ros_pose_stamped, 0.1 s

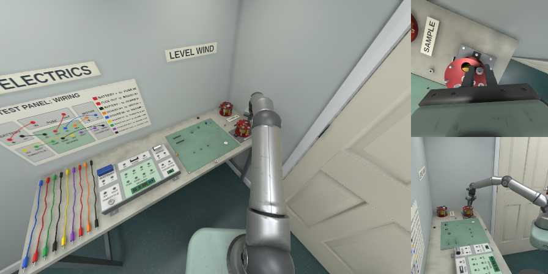R 782 -141 101, 24 -13 -96, -47 -88 0, 23. Head 2 45. Camera 13 153 719, 70 3 -71, 4 -100 0
pose: {position: {x: 0.7817, y: -0.1411, z: 0.1010}, orientation: {x: 0.961, y: -0.239, z: 0.134, w: 0.033}}
gripper: {position: 0.0235}
head: {pan: 0.039, tilt: 0.792}

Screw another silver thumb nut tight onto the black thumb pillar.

pose: {position: {x: 0.7825, y: -0.1413, z: 0.1010}, orientation: {x: 0.990, y: -0.012, z: 0.138, w: 0.001}}
gripper: {position: 0.0229}
